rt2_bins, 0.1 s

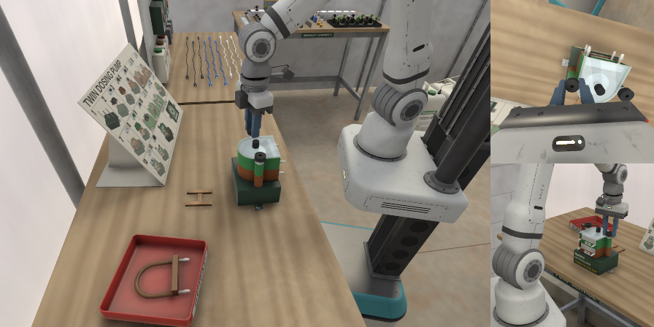R 459 168 159, 0 0 -100, -58 82 0, 25. Base. Camera 388 801 575, 10 -76 -64, -99 -16 3

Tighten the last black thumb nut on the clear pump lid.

0 128 128 128 128 127 127 173 128 128 128
